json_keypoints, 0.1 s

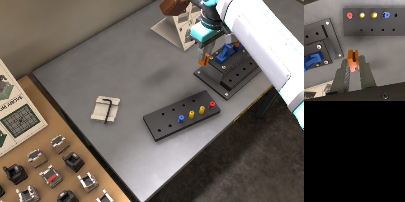R 627 -346 216, 0 1 -100, 26 97 1, 17. Camera 428 200 823, 32 -44 -84, -81 -59 0
{"arm": {"points": [626.8, -347.2, 336.1, 622.1, -364.0, 215.9, 631.9, -327.9, 216.3]}}

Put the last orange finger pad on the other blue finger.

{"arm": {"points": [616.4, -416.7, 333.5, 613.8, -426.0, 213.4, 618.9, -406.2, 213.5]}}
